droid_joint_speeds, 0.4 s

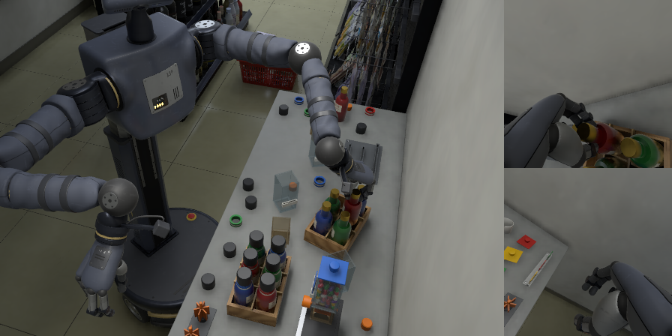R joints 104 72 -97 105 59 -101 97, 508 -477 1092, 0 0 -100, 35 -94 0, 38, tips 15 20 125, 23 74 125, 6 74 125, -10 40 66, -22 39 60. L joints 97 17 -116 64 70 -84 101, 681 200 981, -8 7 -99, -62 -79 -1, 15, tips 11 -28 124, 24 -60 124, 5 -55 122, -10 -43 56, -22 -42 51. Torso joints 729. Base. Camera 1015 -646 1927, -46 54 -70, 75 67 2

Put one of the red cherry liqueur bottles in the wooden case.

[0.00, -0.01, 0.00, 0.00, 0.00, 0.00, 0.00, 0.61, 0.000, 0.000, 0.000, 0.000, 0.000, 0.000, 0.000, 0.000, 0.000, 0.000, 0.000, 0.000, 0.000, 0.000, 0.000, 0.02, 0.11, 0.02, 0.13, -0.03, 0.06, 0.07, 0.99, 0.000, 0.003, 0.002, 0.000, 0.006, -0.002, 0.000, 0.000, 0.000, 0.000, 0.000, 0.000, 0.000, 0.000, 0.000, 0.000, 0.000, 0.000, -0.002]
